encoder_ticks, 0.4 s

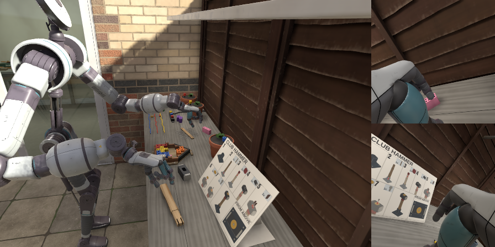R joints -18 46 16 121 -4 -54 58, 517 -599 950, 37 -28 -88, 76 -46 47, 36, tips 22 19 153, 22 96 155, 8 54 93. L joints 41 12 -35 85 -8 -69 59, 833 74 896, 27 -6 -96, -91 -35 -23, 29, tips 21 -24 153, 22 -92 155, 9 -54 93. Torso joints 561. Base. Camera 453 -1340 1571, 19 89 -42, 98 -20 2
1845,2576,2236,3420,2007,1436,2707,36,22,19,153,22,96,155,8,54,93,2518,2189,1650,3011,1951,1265,2722,29,21,-24,153,22,-92,155,9,-54,93,561,0,0,2048

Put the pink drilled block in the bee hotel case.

1845,2576,2238,3421,2008,1436,2708,36,22,19,153,22,96,155,8,54,93,2656,2154,1670,2772,2019,1231,2666,28,21,-24,153,22,-92,155,9,-54,94,561,0,0,2048
